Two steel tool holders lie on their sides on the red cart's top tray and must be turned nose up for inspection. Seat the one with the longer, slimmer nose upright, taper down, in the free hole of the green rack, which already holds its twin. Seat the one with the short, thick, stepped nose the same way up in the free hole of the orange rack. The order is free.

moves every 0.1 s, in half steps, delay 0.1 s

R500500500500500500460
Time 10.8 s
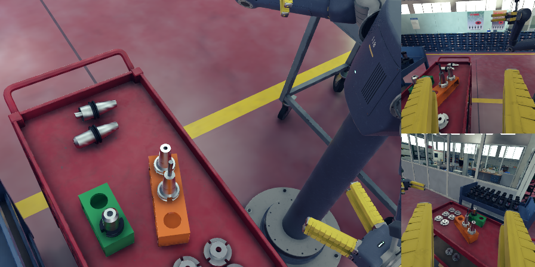C554 R551660475458507409409497542110e563724579 L588693350438507578578492563110e659766323

R490508499500502498500
R476520499502504498500
R454536496504506497500
R434550495507510493500
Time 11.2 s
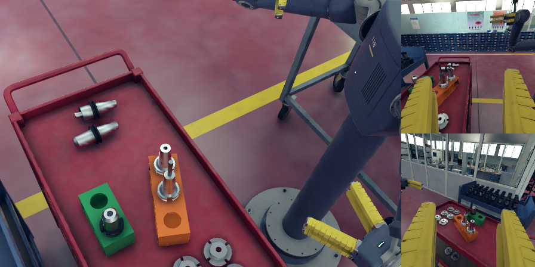C554 R547664474456509411410497544090e564727579 L588693350438507578578492563110e659766323

R422560494509514491500
R416566493509514491500
R414568493509514491500
R412568493509516491500
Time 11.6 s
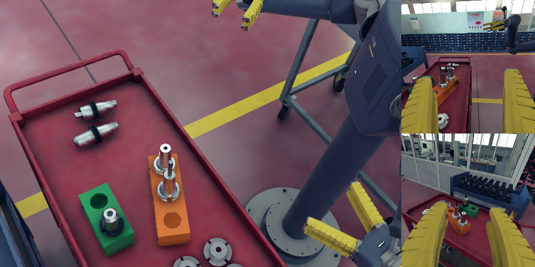C554 R530677473449517416414500551071e567732579 L588693350438507578578492563110e659766323

R412568493509516491500
R412568493511516491500
R412568495511516489500
R414566493509516489500
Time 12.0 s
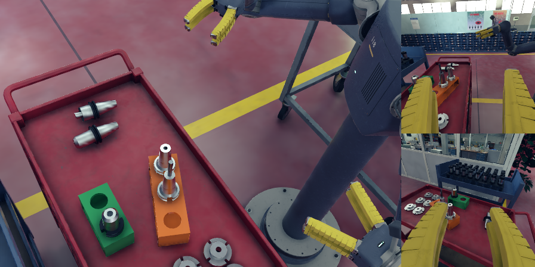C554 R511691472442527423420502560071e566735576 L588694350438507578578492563110e659766323

R414568493509516491500
R412568493509516491500
R412568493509516491500
R414566493509516491500
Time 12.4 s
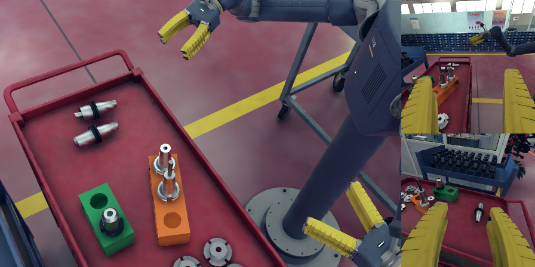C554 R493705471437536431427503569071e564737571 L588693350438507578578492563110e659766323

R414568493511516491500
R414566493511516491500
R412568491509514491500
R414568491509514491500
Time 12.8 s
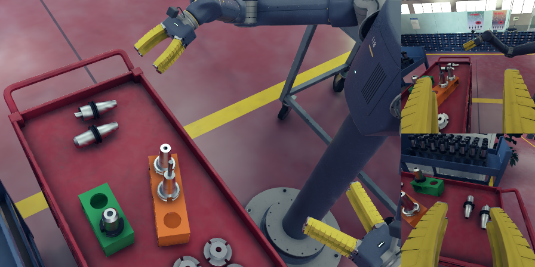C554 R475720470433545441435503576071e561738563 L588694350438507578578492563110e659766323

R414568491509516491500
R414568491509516491500e479502441
R418566491509514493500e482502439
R425564490509512493500e478486451
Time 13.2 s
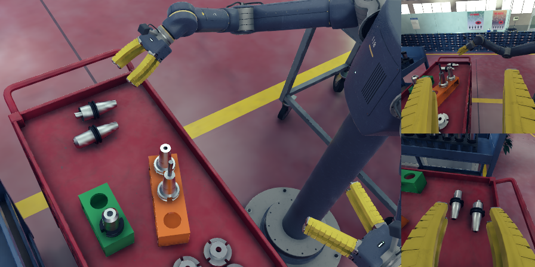C554 R458734469431553450442502582071e556738551 L588694350438507578578492563110e659766323

R429560491507512493500e477476457
R433560489507512495500e478476455
R439560488507510495500e480476455
R446562485504508497500e482482449
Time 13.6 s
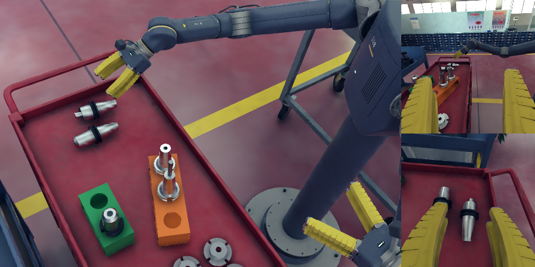C554 R444748467431559458448500586071e552733542 L588693350438507578578492563110e659766323

R455554486502508498500
R470546486
R483526490500502500500
hold
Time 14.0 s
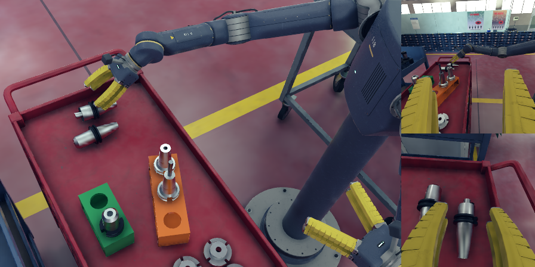C554 R437757465430560461451500587071e550733534 L588694350438507578578492563110e659766323

hold
hold
hold
R491510495
R483520490
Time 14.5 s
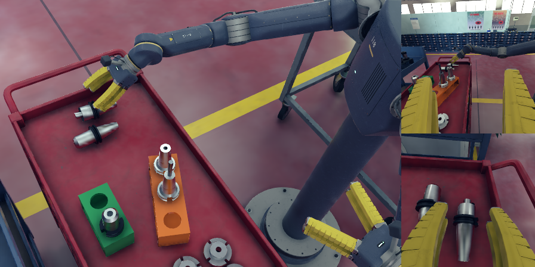C554 R436758464430560461451500587071e550733533 L588693350438507578578492563110e659766323

R476530485
R474532484
R472534484502500498500
R472534482
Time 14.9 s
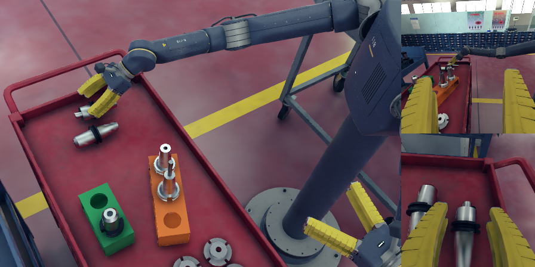C554 R431765461431560461451500587071e549731524 L588694350438507578578492563110e659766323

R476528485
R481524489
R489512494
hold
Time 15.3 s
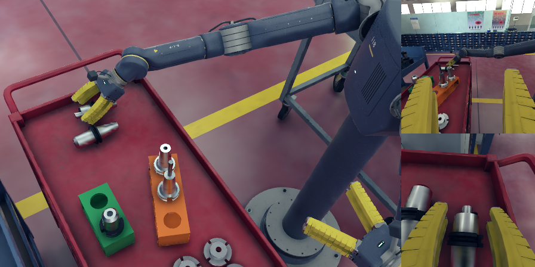C554 R427769459431561461451500587071e548728514 L588694350438507578578492563110e659766323

hold
R500500500500502500469
hold
hold
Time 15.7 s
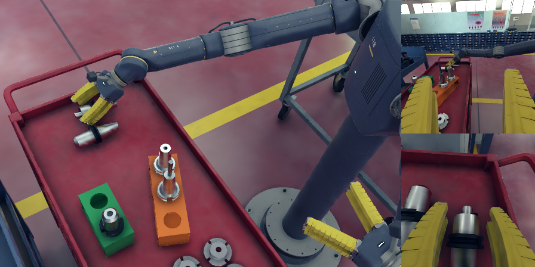C554 R427770459430561462452500588071e548728514 L588693350438507578578492563110e659766323

hold
hold
hold
hold
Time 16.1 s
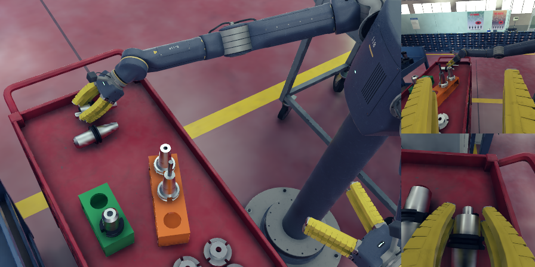C554 R427770459430561462452500588045e548728514 L588694350438507578578492563110e659766323

hold
R502498502500500500492
R511486507
R521468513500500498500
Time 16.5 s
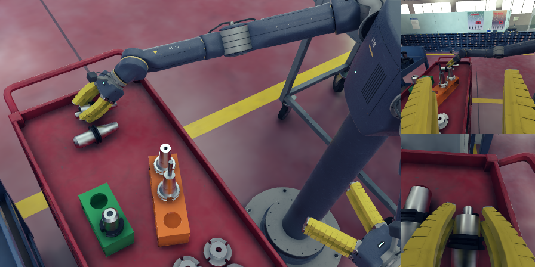C554 R428769459430561462452500588044e548728516 L588694350438507578578492563110e659766323

R534446521502498498504
R543428526502498498500e498492595
R560424534e500486607
R571432542501498496490e508490608
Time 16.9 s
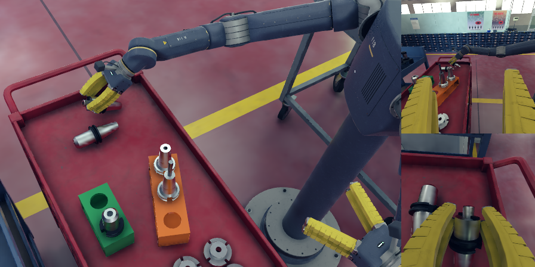C554 R437757464431562463452499588044e549729534 L588694350438507578578492563110e659766323

R579450547501498496500e517500601
R577464546501498496500e520504591
R564482537e519504571
R543494526
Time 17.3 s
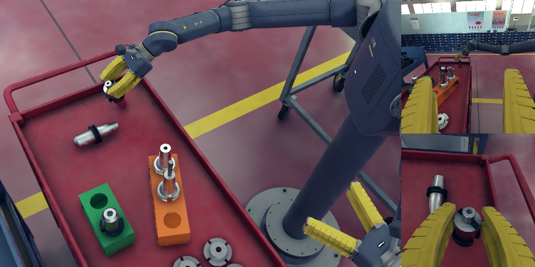C554 R452750473433564463452500588044e553730553 L588693350438507578578492563110e659766323

R523496513
R507498505500500498500
hold
hold
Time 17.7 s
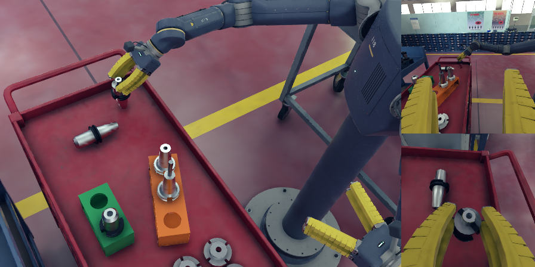C554 R455750474433564463451500587043e554730556 L588694350438507578578492563110e659766323

hold
hold
R500476500
R501456494
R502434468
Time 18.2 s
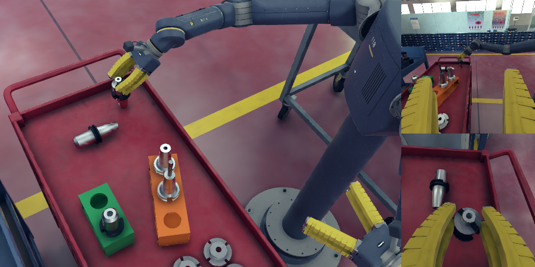C554 R455747474433565463452500587043e553728556 L587694350438507578578492563110e659766323

R508432437e472450464
R510440410500502502500e466442449
R511450401e467436441
R514460393e470436434
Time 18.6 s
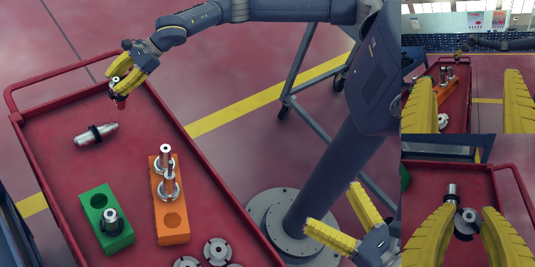C554 R456737458433564464452500588043e547718546 L588694350438507578578492563110e659766323

R512464393500500502500e473436428
R514468391500500502500e478436422
R514472391e482436419
R516472389498500502500e487438414
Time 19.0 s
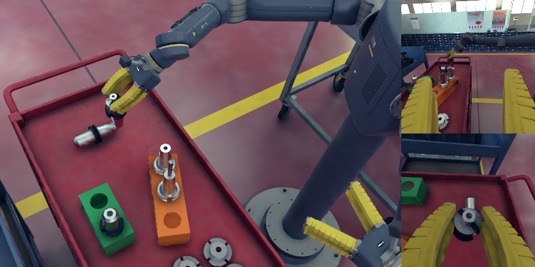C554 R458731435432563463452500588043e542705530 L587694350438507578578492563110e659766323

R520472394e493440412
R526472394500502502500e500446409
R530472395e504446408
R538472394500500502500e510442409
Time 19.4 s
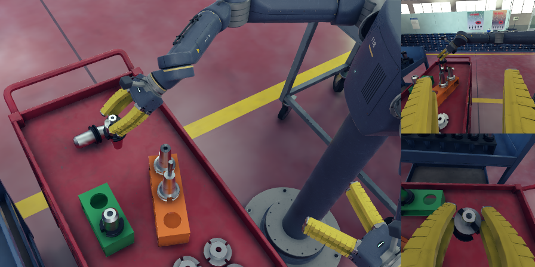C554 R462727412431562464453500589043e541694511 L587694350438507578578492563110e659766323

R543470399e513446413
R553470404498502502500e519456420
R560472409e522452424
R571472417500502502500e523454430
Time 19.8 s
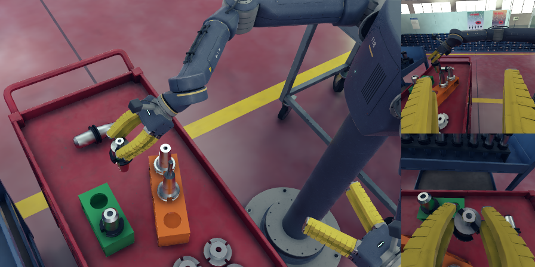C554 R471722391430561464454500589043e544685493 L587694350438507578578492563110e659766323

R579472423500500502500e522458438
R588474431500500502500e525450445
R591478435498500502500e527450449
R595484438498502502500e527464447
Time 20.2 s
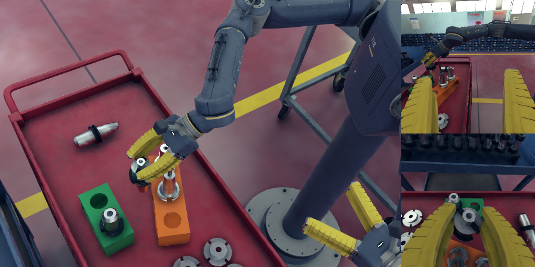C554 R488718376429560464455500589043e549675481 L587694350438507578578492563110e659766323

R588496443500502502500e527482447
R575516453e522500452
R555536465500500502500e517516464
R531546482e507524479
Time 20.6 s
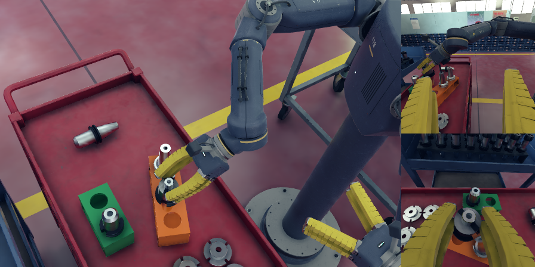C554 R503721365427559465456499590043e554675471 L588694350438507578578492563110e659766323

R511540493e501524492
R502520502e498514500
Re500504500
hold
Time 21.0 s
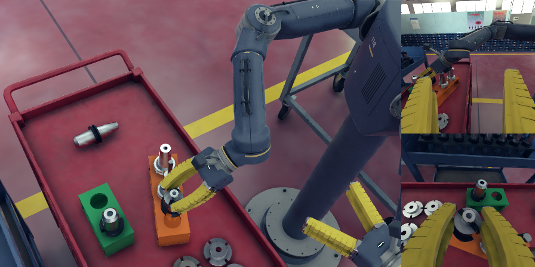C554 R504728364427559465456499590043e554679470 L587694350438507578578492563110e659766323

hold
hold
R502496500
R502506502
R502522502498500500500
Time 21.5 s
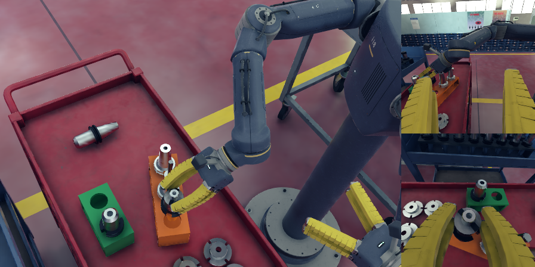C554 R505728364427559465456499590043e554679470 L588694350438507578578492563110e659766323

R502542502
R504556502
R506562501
R504558501
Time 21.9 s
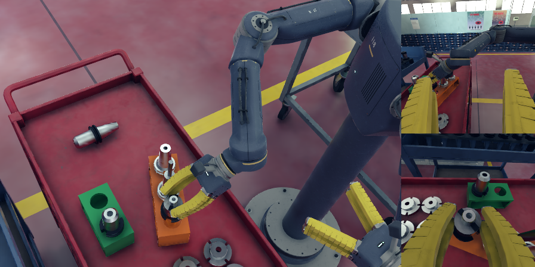C554 R505740365427559464456500590043e553687470 L587694350438507578578492563110e659766323

R502546500
R502532502
R504520501
R504516501
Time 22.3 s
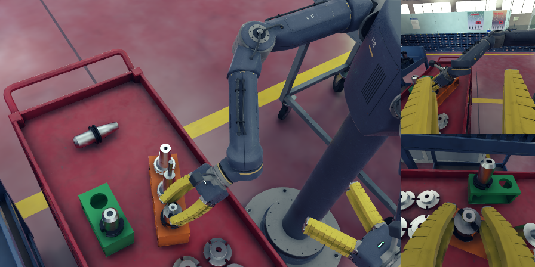C554 R505748365427559464456500590043e554693469 L587694350438507578578492563110e659766323

R504512501
hold
R502504500500500498500
hold
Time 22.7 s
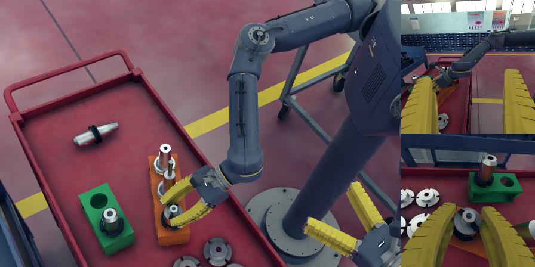C554 R505749365427558464456500590043e554693469 L588694350438507578578492563110e659766323

hold
R502496500500500500500
hold
hold
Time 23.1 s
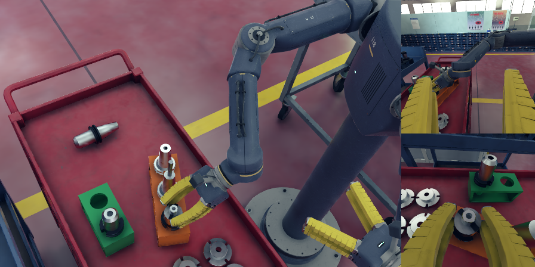C554 R505749365427558464456500590043e554693469 L587694350438507578578492563110e659766323

hold
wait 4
R500500500500500500517
hold
hold
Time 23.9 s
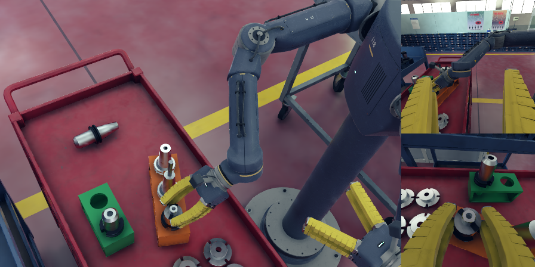C554 R505749365427558464455500590043e554693469 L588693350438507578578492563110e659766323

hold
hold
hold
R502498502
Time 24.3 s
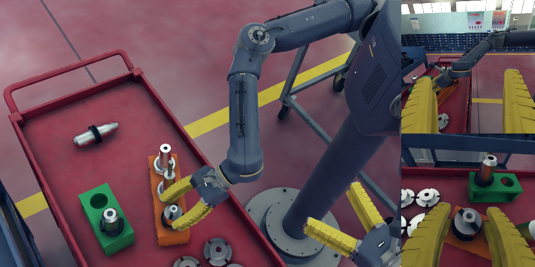C554 R505749365427558464455500590061e554693469 L588694350438507578578492563110e659766323

R511490507e498474504
R524476513e495450507
R539452523500500498500e492432517
R548434532e488426529
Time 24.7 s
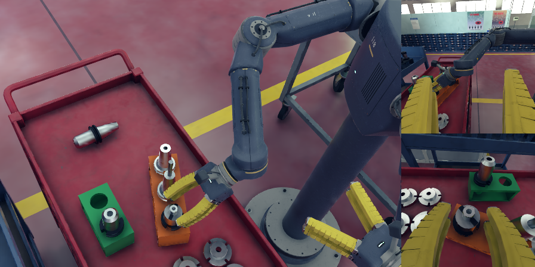C554 R510744367427558464455500589061e553685471 L588694350438507578578492563110e659766323

R546428548e486424543
R536432561500500498525e483428556
R518438579502498498500
R500446591502496496500
